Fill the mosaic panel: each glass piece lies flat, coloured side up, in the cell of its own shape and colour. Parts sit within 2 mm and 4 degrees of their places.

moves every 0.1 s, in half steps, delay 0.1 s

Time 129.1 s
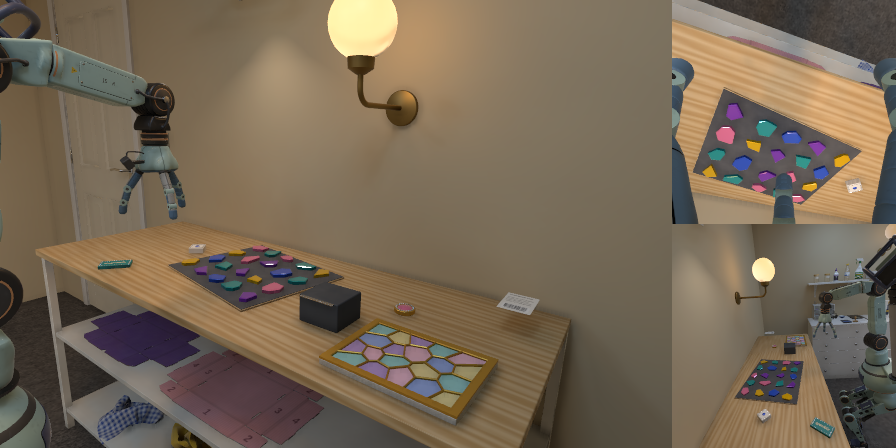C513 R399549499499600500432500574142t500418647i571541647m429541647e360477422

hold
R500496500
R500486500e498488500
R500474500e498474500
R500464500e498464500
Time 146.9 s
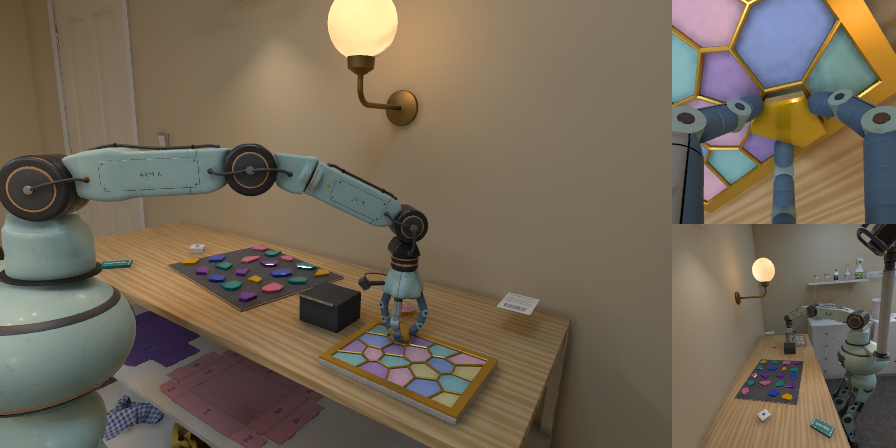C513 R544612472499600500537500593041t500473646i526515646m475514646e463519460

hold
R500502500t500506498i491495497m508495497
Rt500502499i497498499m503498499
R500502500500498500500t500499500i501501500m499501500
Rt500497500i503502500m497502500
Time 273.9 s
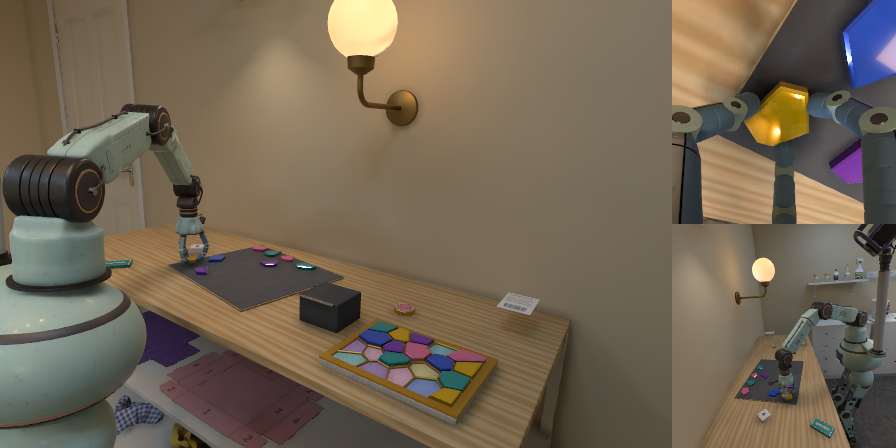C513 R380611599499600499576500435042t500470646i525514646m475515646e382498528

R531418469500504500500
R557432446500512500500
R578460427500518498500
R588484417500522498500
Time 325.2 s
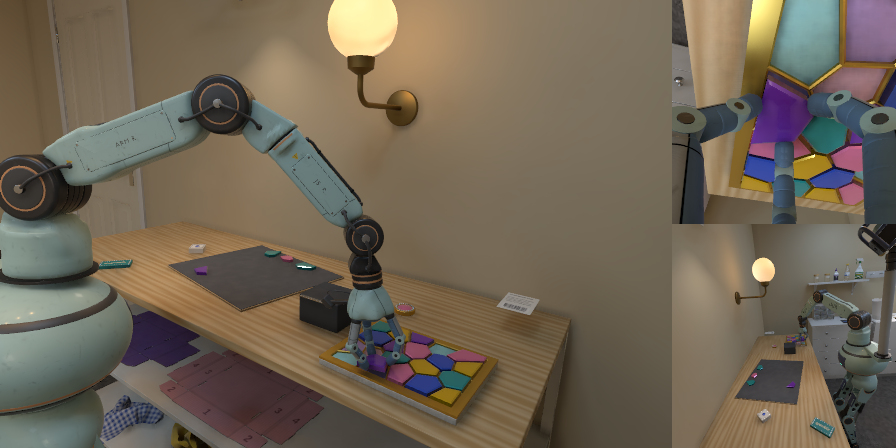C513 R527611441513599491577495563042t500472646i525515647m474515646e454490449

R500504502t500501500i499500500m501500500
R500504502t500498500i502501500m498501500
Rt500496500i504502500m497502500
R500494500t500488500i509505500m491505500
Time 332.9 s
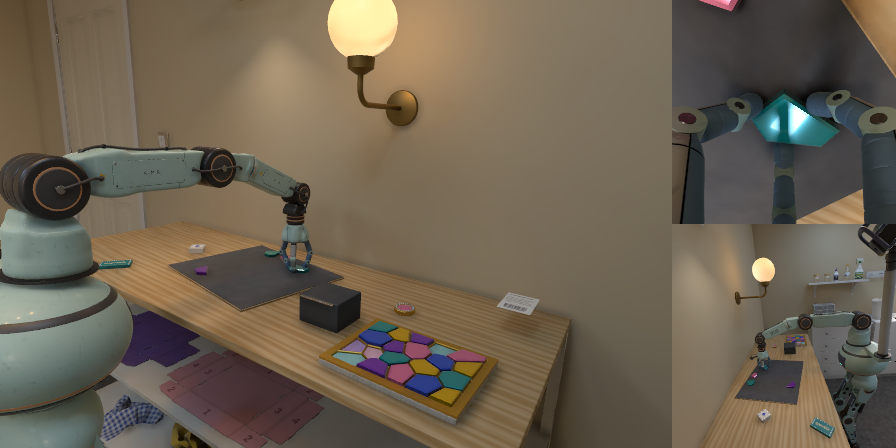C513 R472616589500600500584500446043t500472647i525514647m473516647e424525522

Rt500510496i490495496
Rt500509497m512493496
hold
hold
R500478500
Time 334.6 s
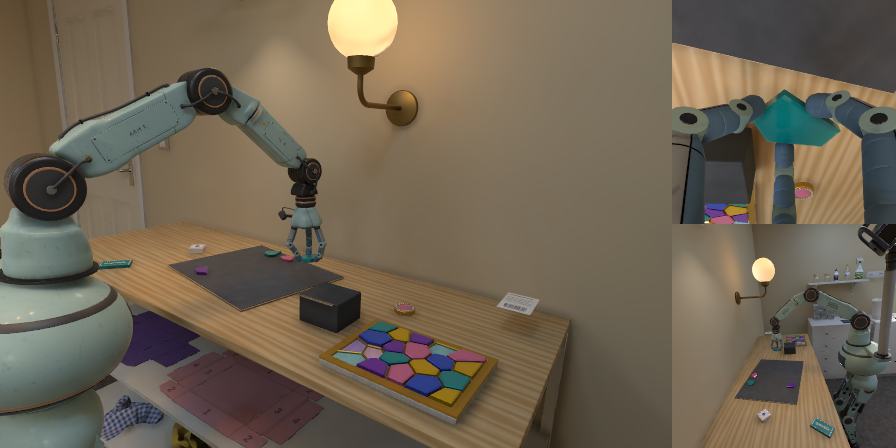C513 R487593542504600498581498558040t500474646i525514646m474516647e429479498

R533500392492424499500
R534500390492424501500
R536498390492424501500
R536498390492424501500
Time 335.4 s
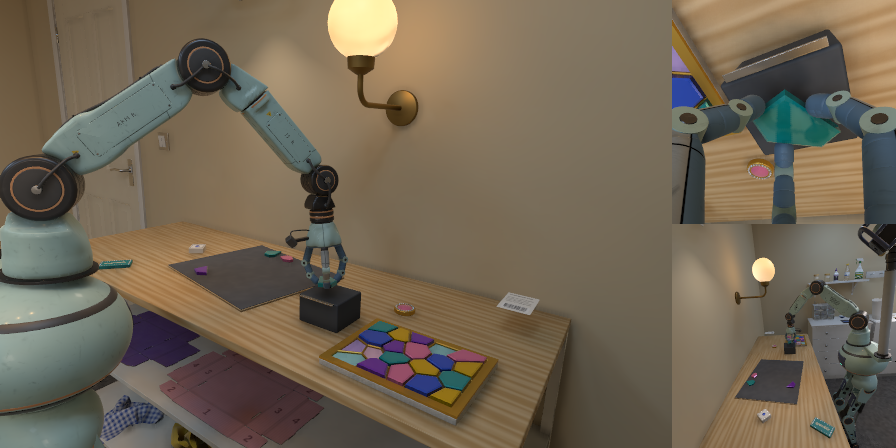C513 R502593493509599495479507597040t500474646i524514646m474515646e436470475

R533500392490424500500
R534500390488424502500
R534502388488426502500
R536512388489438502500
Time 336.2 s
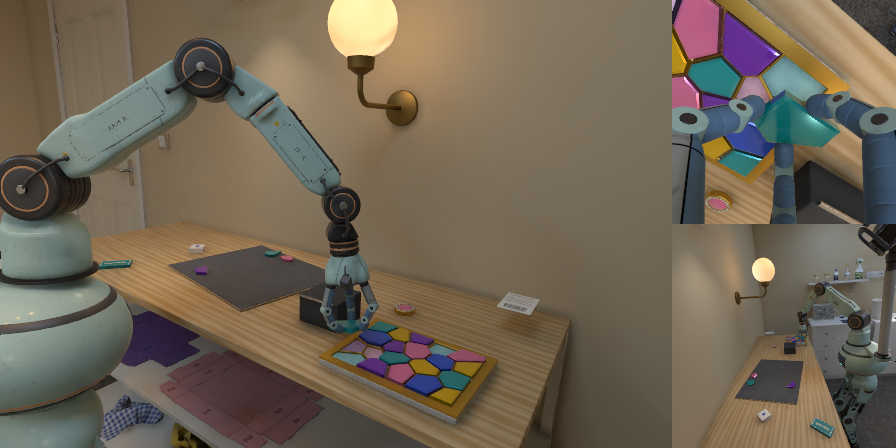C513 R515600450512599493416514552041t500474646i524515646m474515646e445475455

R501532492
R500516498
hold
R500500502
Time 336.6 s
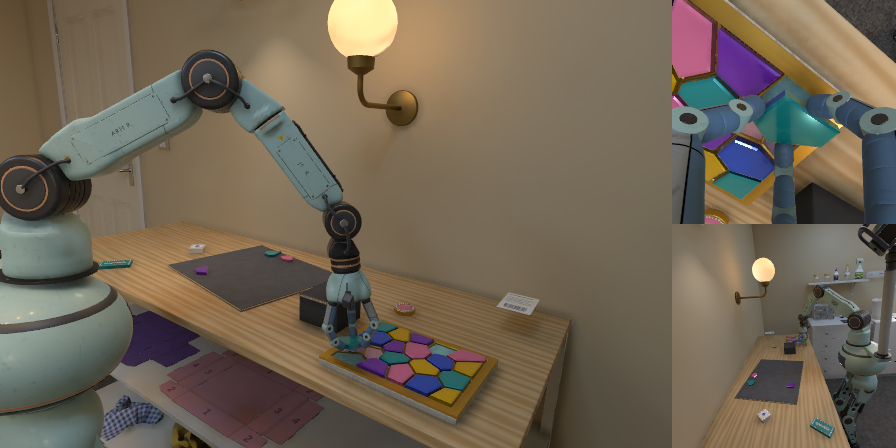C513 R516606448512599492415515551041t500474646i524515646m474515646e449480453

hold
hold
hold
R500510498500498500500
R502520498
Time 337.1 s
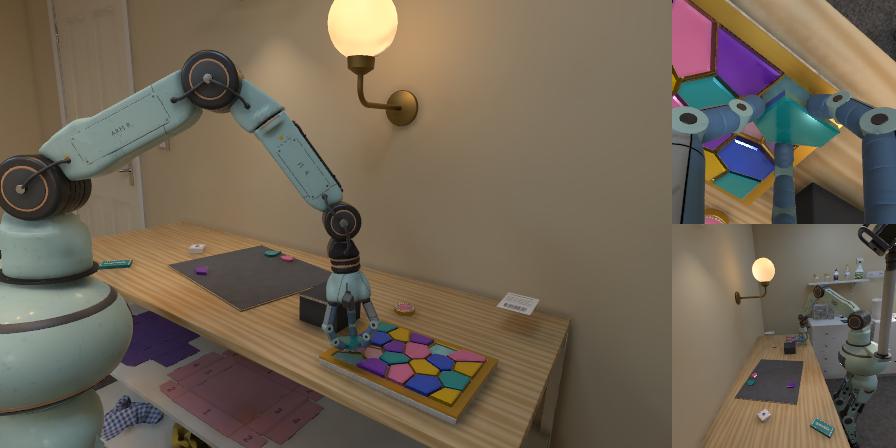C513 R516606449513599492416515551041t500474646i524515646m474515646e449480453

R502524498502498502500
R502520500t499507498i491496497m512493495
R502512500
R500504500
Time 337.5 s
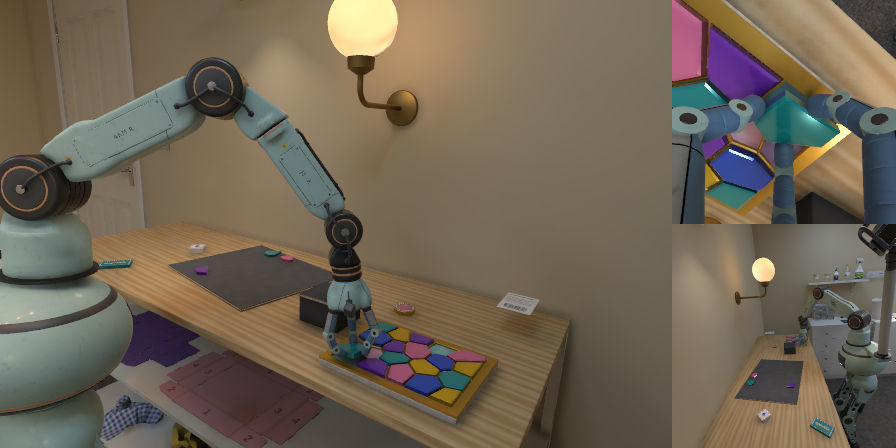C513 R516610448512599493415513550041t500474646i524515646m474515646e451483453

hold
hold
R498500500498500498500t500504499i495498499m506497498
R498502500t500500499i499500500m500500501
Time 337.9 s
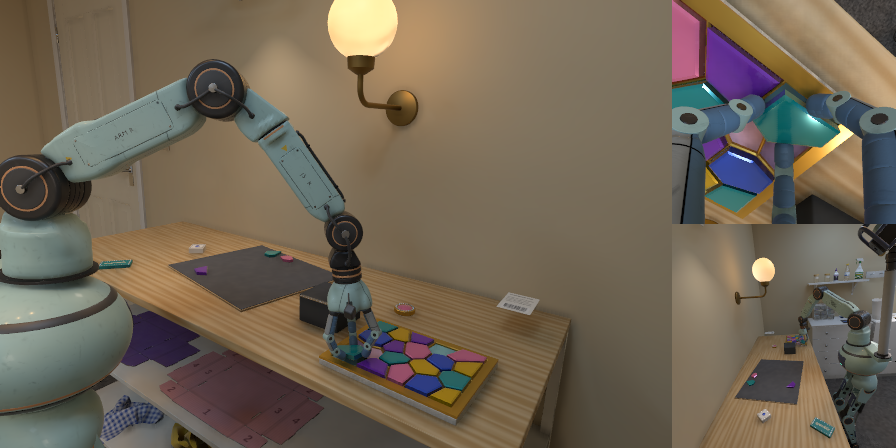C513 R516611448512599493415514550041t500474646i524515646m473515646e451483453

R500504500t500498500i502501500m498501500
R500502500t500496500i504502500m497502500
R500494500t500487500i509505500m491505499
R500482500t500476500i519511500m481511500
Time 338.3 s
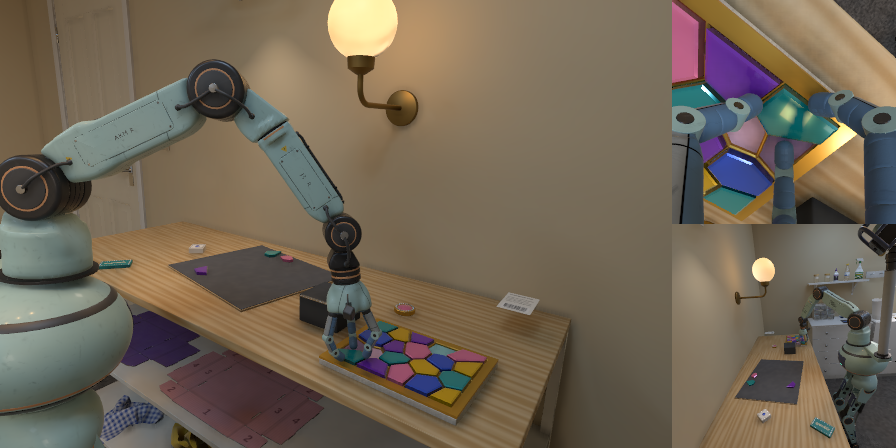C513 R516611448513599492415515550047t500471646i527516646m471517647e451484453

R498466500t500468500i527515500m473515500
R497450504t500464500i533519500m468518500
R492432523500502500500t500470500i527515500m476513500
R484424550502504500500t500482500i519511499m483510499
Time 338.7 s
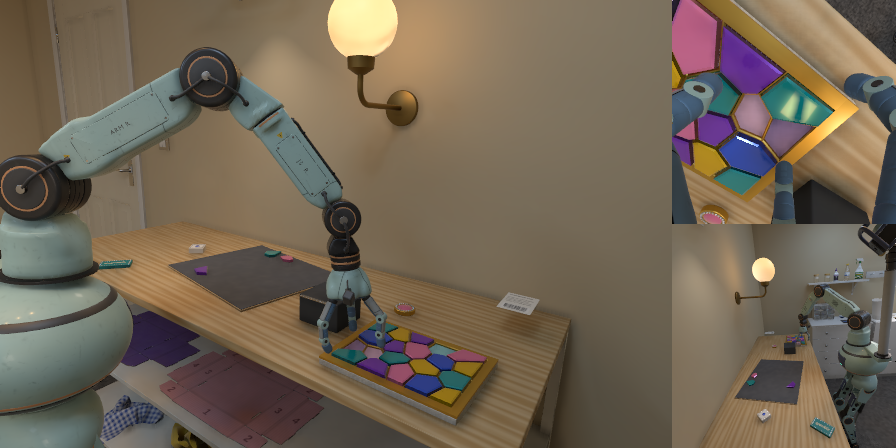C513 R516602449513599492415515550118t500433647i557533648m441534648e448479453

R475444583502508500500t500492500
R469478604504510503500t500494499
R468494612503508505500
R466498614503508505500t500498500
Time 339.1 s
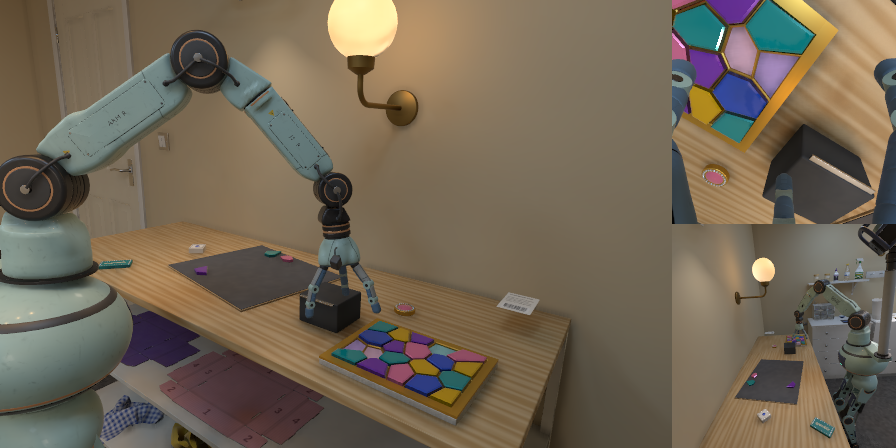C513 R510593468512599494418513556142t500418647i571541646m429541647e441470461

R463500618504510503500
R463502618506510503500
R463502616506510503500t500501500
R466500614506510503500
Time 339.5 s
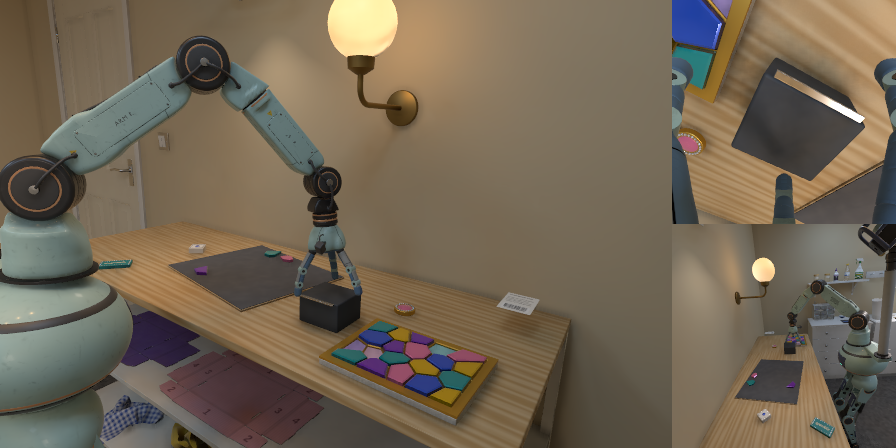C513 R502593494509599495422510562142t500418647i571541646m429541647e437470474

R465500616504510503500
R463500618504508503500
R466500614506508503500
R465500616505510505500
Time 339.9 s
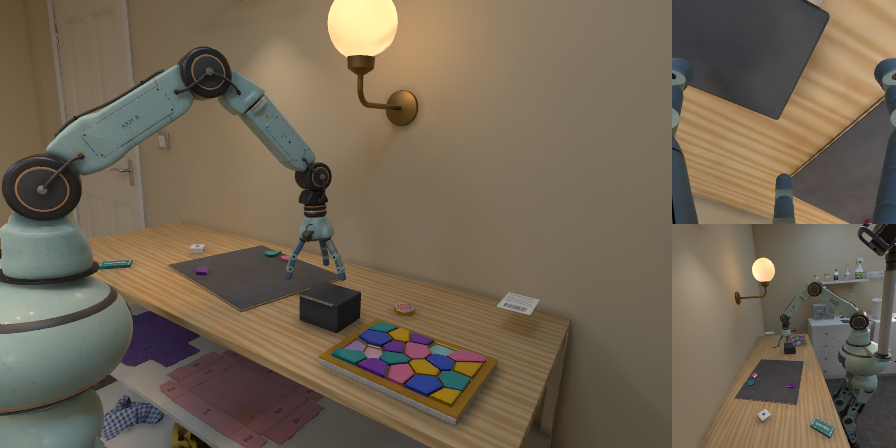C513 R494593520507600497426507567142t500418647i571541646m429541647e433473486

R465500616505510505500
R463500616504510503500
R464500614504508503500
R466500614506508503500
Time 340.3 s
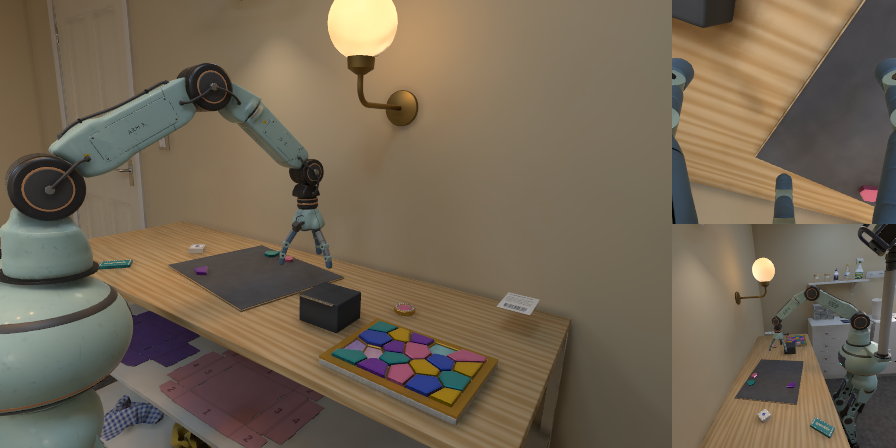C513 R486593545504600499432504573142t500418647i571541646m429541647e429479498

R465500616506510503500
R465500616504510503500
R466502612504506503500
R467504604504504503500
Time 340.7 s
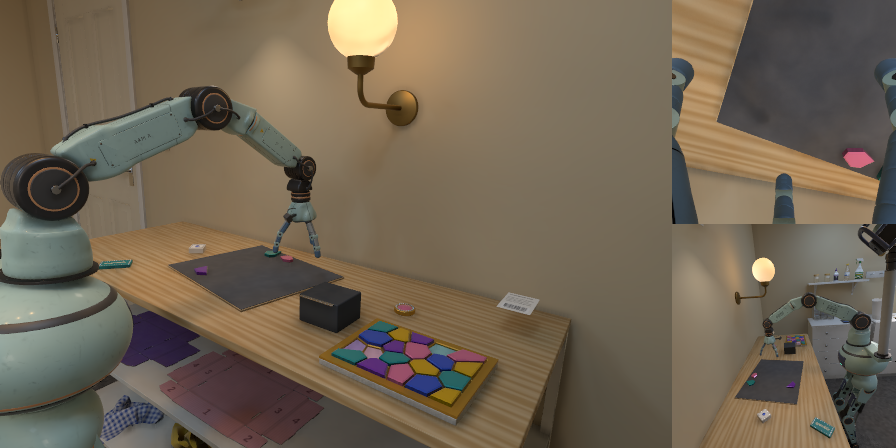C513 R478593571502600501437501578142t500418647i571541646m429541647e426489510

R472504587
R479506570
R487508546
R492508527
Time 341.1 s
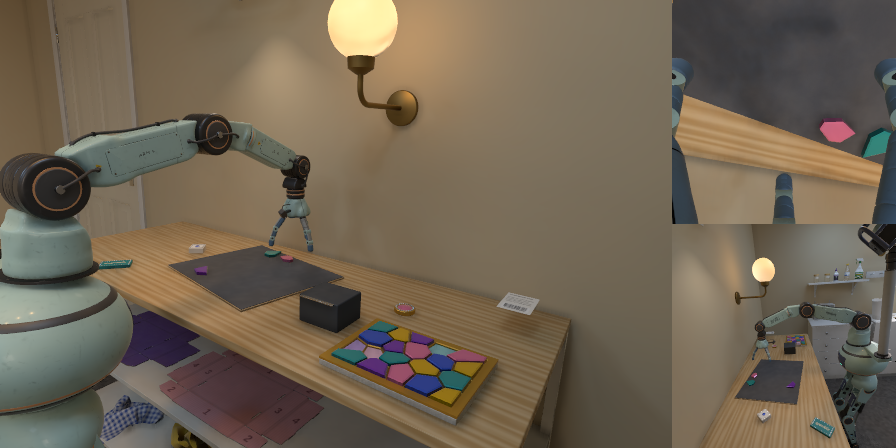C513 R472594589501600502438499578142t500418647i571541646m429541647e423505519

R496504514
R499502504
hold
hold
hold
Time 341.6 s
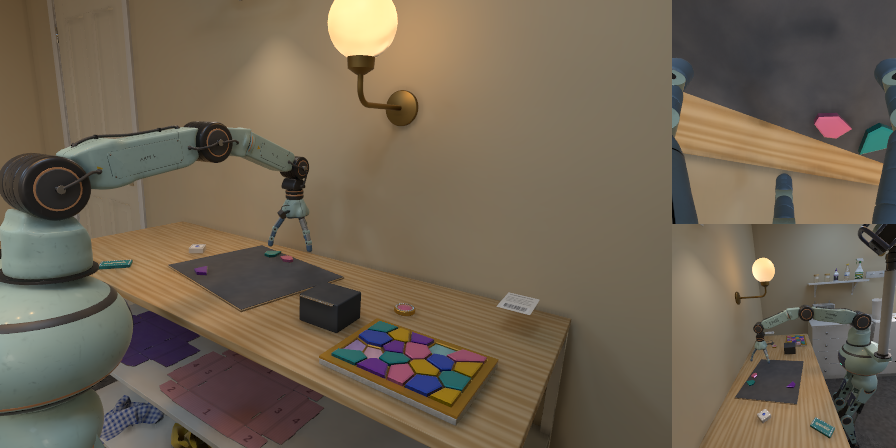C513 R472595591501600502438499578142t500418647i571541646m429541647e422509521

B500504500
B501512500
B502521500
B502527500
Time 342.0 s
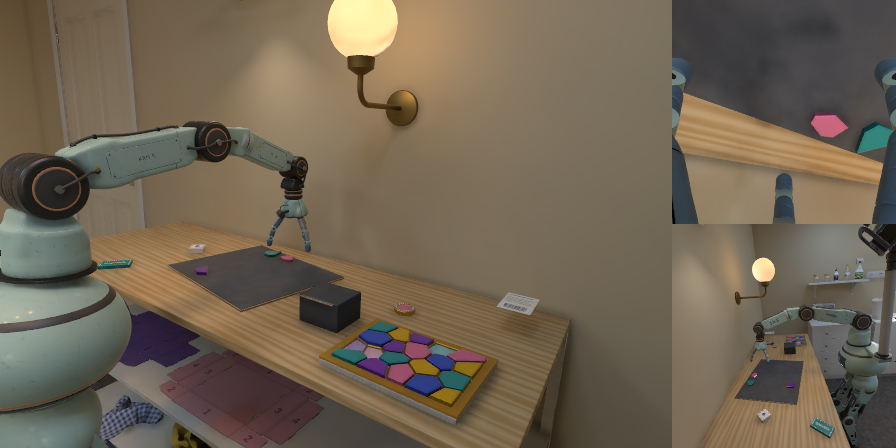C513 R468595594501600502438499578142t500418647i571541646m429541647e419509524

B502529500
B502528500
B502524500
B502517500
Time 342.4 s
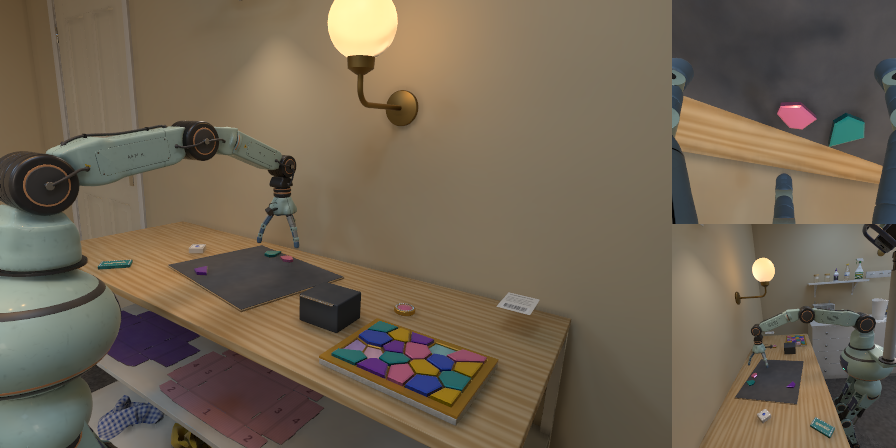C513 R459595601501600502438499578142t500418647i571541646m429541647e411509530

B501508500
hold
hold
hold
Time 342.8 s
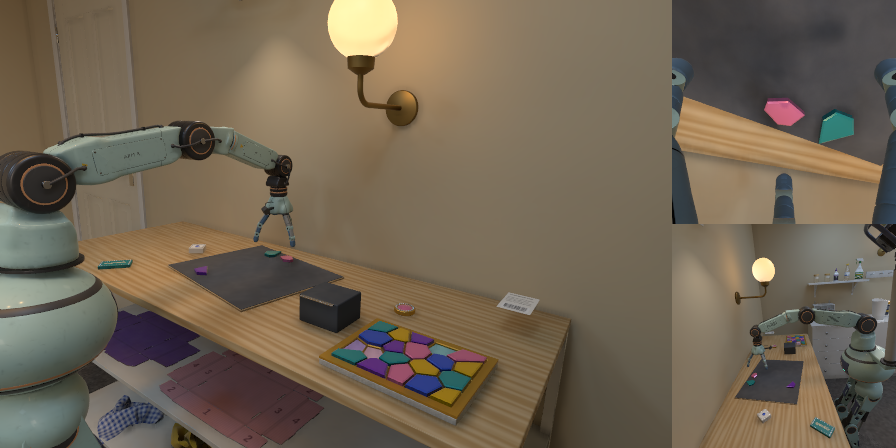C513 R457595604501600502438499578142t500418647i571541646m429541647e407509534

hold
hold
hold
R500502500
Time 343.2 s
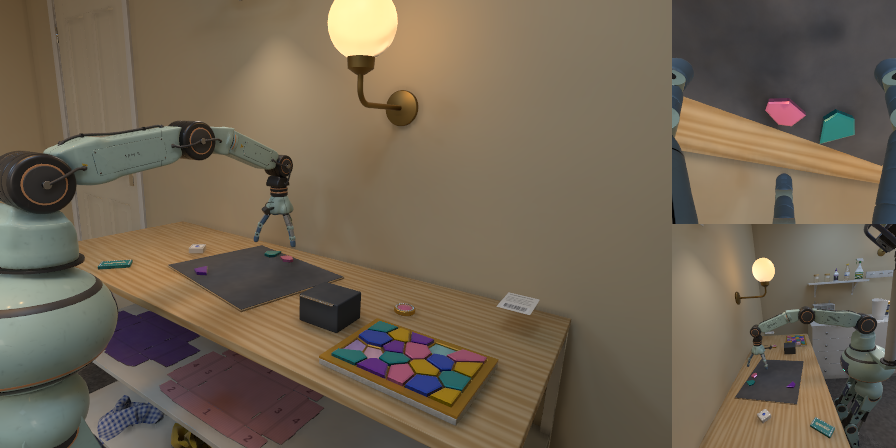C513 R457595604501600502438499578142t500418647i571541646m429541647e408509533

R500520500
R502540500
R502556500
R502562502
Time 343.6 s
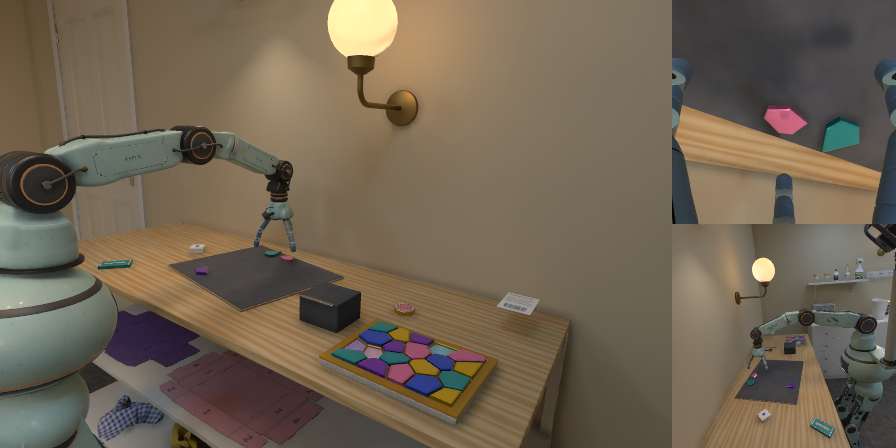C513 R457601604501600502438499578142t500418647i571541646m429541647e408512534

R500552500
R500532500
R500514500
hold
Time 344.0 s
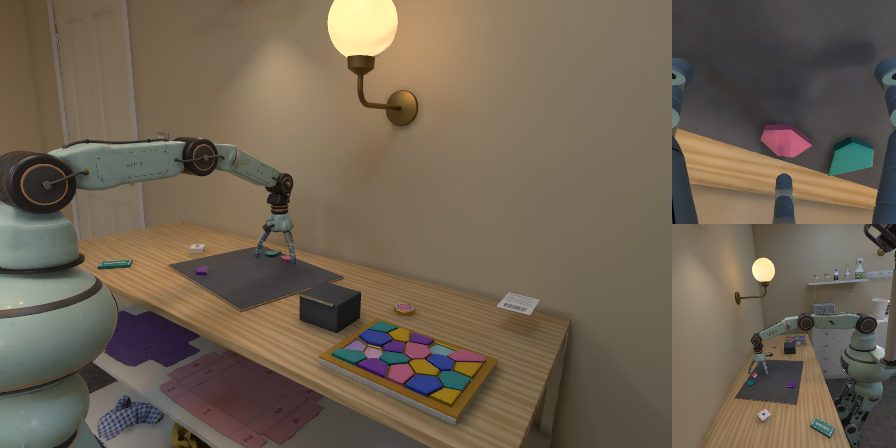C513 R457610604501600502438499578142t500418647i571541646m429541647e409520535

hold
R500508500
R500516502
R500520502
R500518500
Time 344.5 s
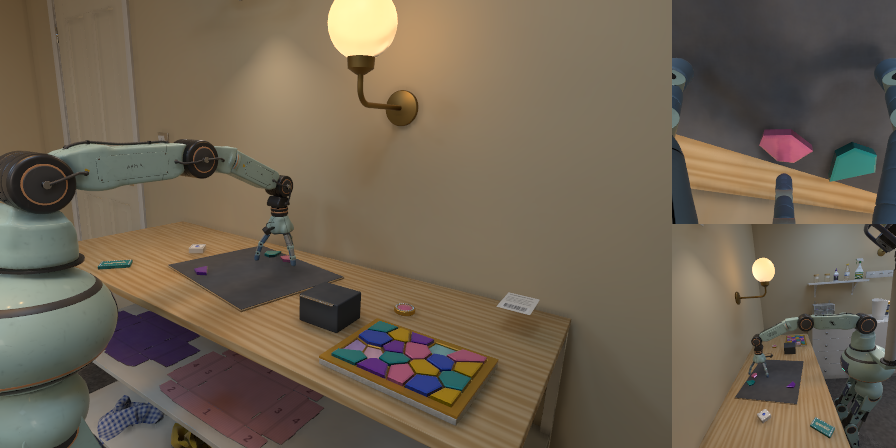C513 R457612604501600502438499578142t500418647i571541646m429541647e409522535

R500512500
hold
R500500500
hold
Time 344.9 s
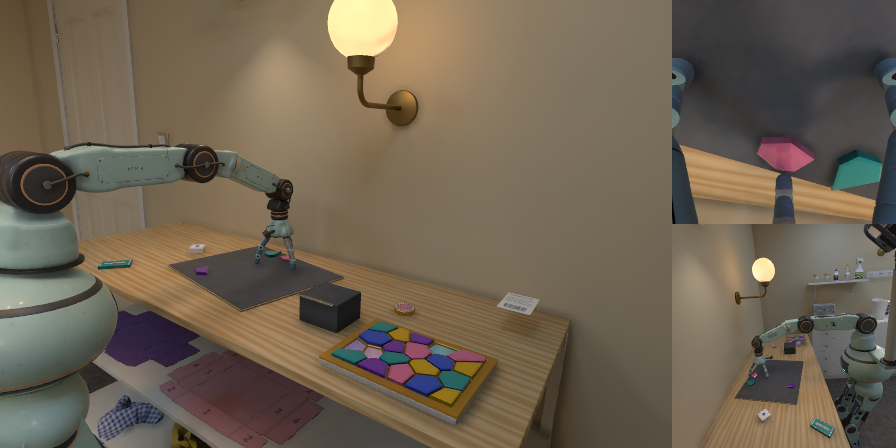C513 R457615604501600502438499578142t500418647i571541646m429541647e409524535

R500500498t500505500i495497500m505497500
R496500487t500512500i489494500m510494500
R490500474t500512500i490494500m510494500
R487498468t500510500i491494500m498501500
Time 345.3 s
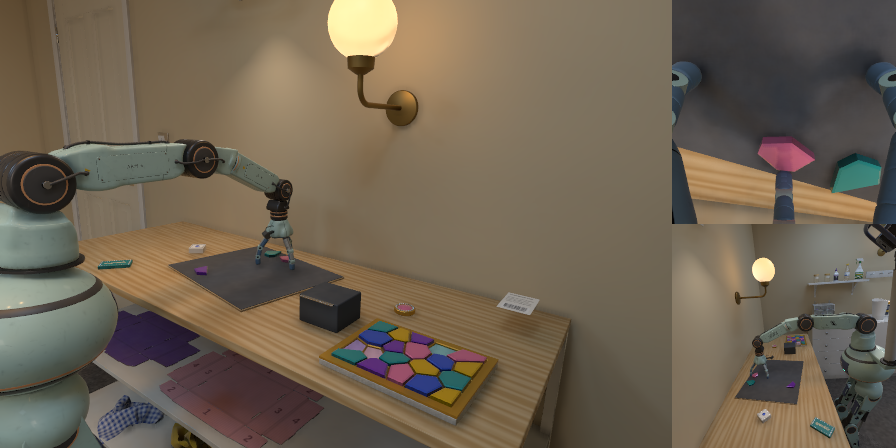C513 R457615602501600502438499578131t500426647i563537647m436537647e409521535

R487500468t500506500i491494500
R487500468t500505500i490494500
R487500468t500505500i490495500m498501500
R487500468t500506500i490495500
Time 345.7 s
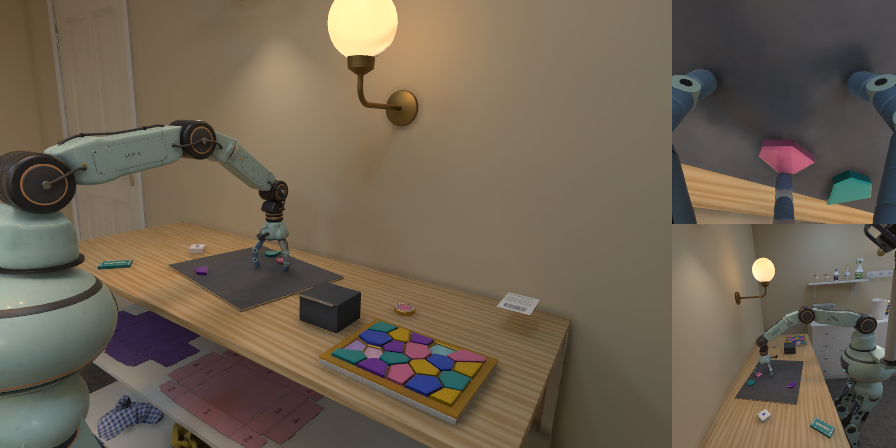C513 R454615595502600503438499578121t500435647i552530647m431540646e409509533

R488498472t500506500i490494500
R496486487t500506500i491495500
R503474505t500505500i496498500
R511476522498498500500t500504500i497498500
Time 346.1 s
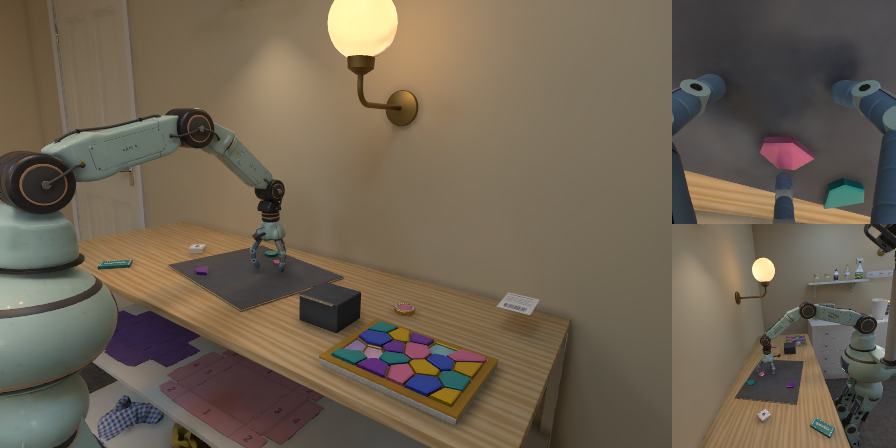C513 R452612590502600503438499578108t500442647i542524647m431540647e408501531

R519482535498496502500t500504500
R520490538498494502500t500504500
R519494535498494502500t500505500
R512496526t500505500
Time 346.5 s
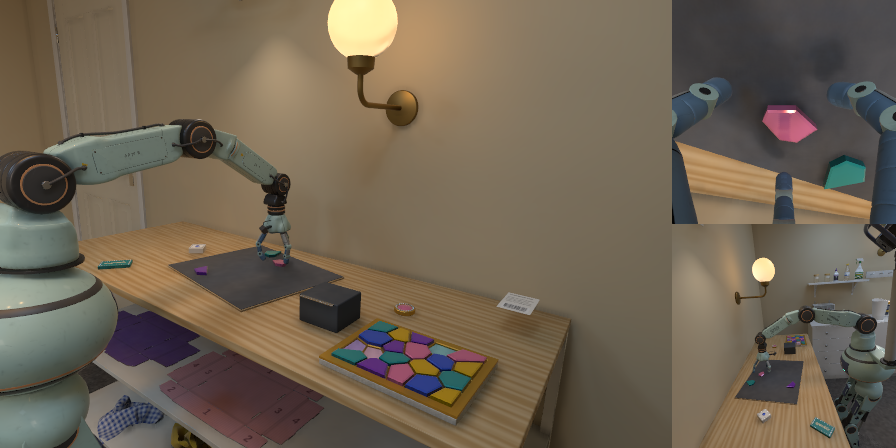C513 R456609598500600500435500576103t500448647i540523647m431540647e409512533

R507498517t500504500
R505498509500498500500t500503500
R502500502t500503500
hold
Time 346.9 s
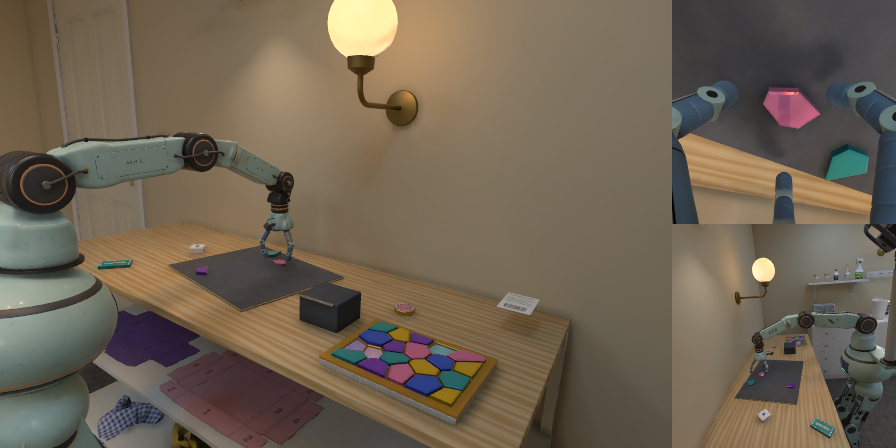C513 R457608601500600500434500575100t500452647i540523647m431540647e409517534

Rt500494499i496498499m504498501
Rt500501500i500500499m505497500
Rm510494500
Rt500504500i501500500m509495499
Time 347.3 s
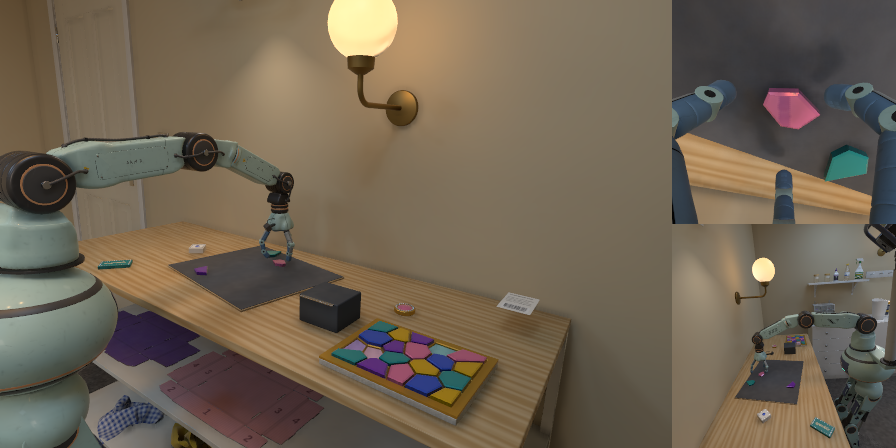C513 R457608601500600500434500575096t500451647i538522646m435537647e409517534

Rt500504500i498499501m509495500
Rt500504500m509495500
Rm510494500
Rm509495500
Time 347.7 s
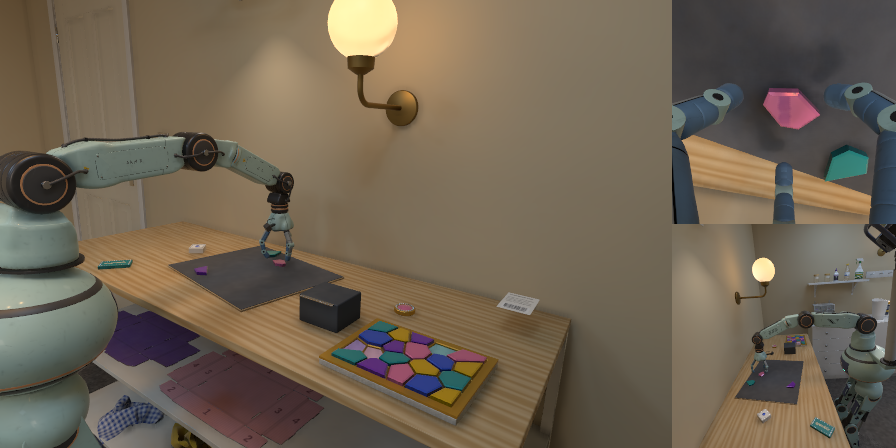C513 R457608601500600500434500575083t500456647i538522647m446531647e409517534

Rm510495500
Rm510494500
Rm510494500
Rt500503499i496498499m502499499
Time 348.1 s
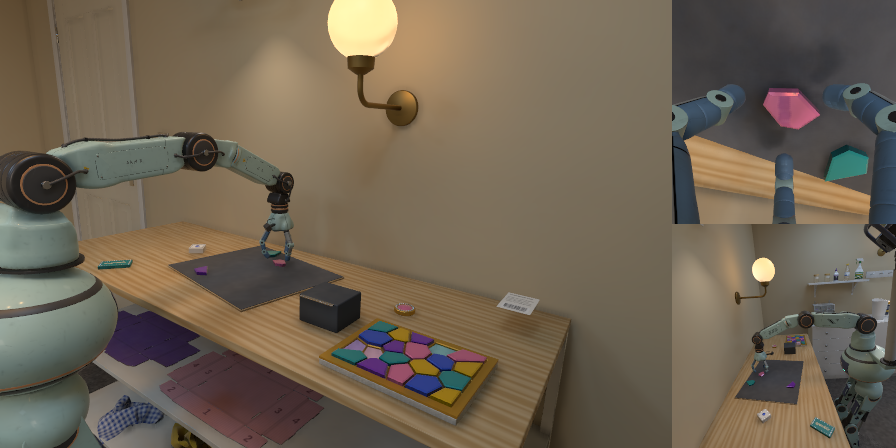C513 R457608601500600500434500575072t500457647i537521647m459524647e409517534

Rt500507499i491495498m504498499
Rt500500499i500500499m502499500
Rt500498500i503502500
Ri505503501
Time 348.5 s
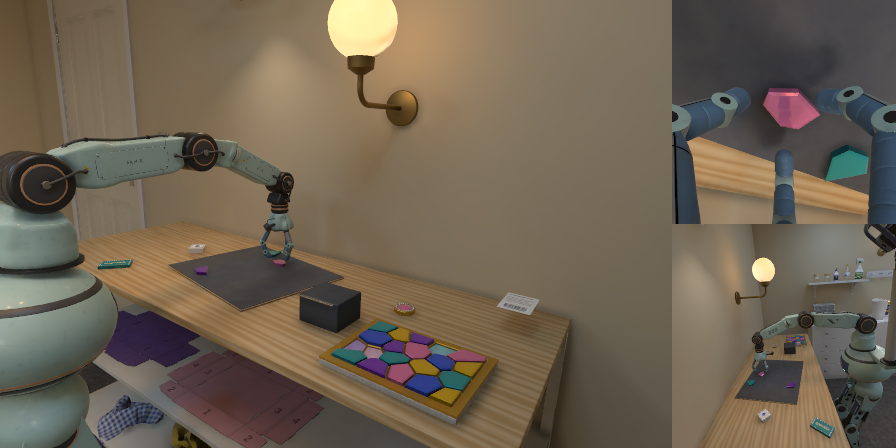C513 R457608601500600500434500575066t500459646i534520646m462522647e409517534

hold
hold
R501508504500502500500t500504500i496498500m504497500
R501516508
R501522508t500504500i496497500m504497500
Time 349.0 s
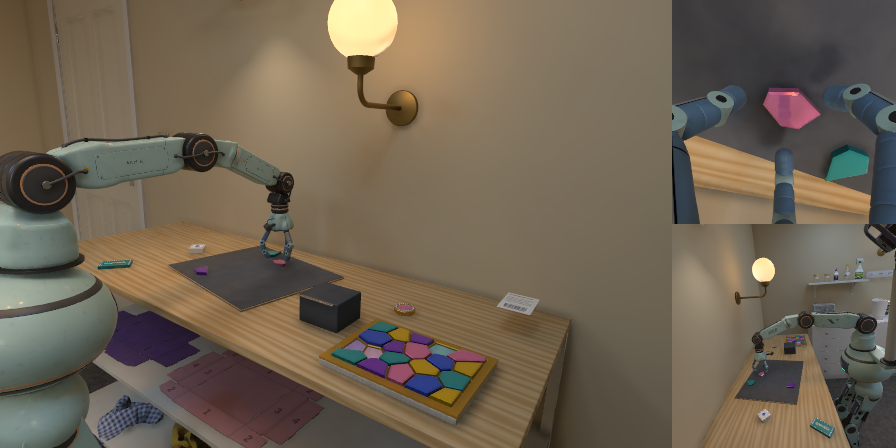C513 R457609601500600500435500576068t500459646i536521647m463521647e409518534

R501524506t500504500i496497500m505497500
R499522504t500504500i496497500m505498500
R500518500t500504500i496498500m505498500
R500508500500502500500t500504500i496498500m505497500
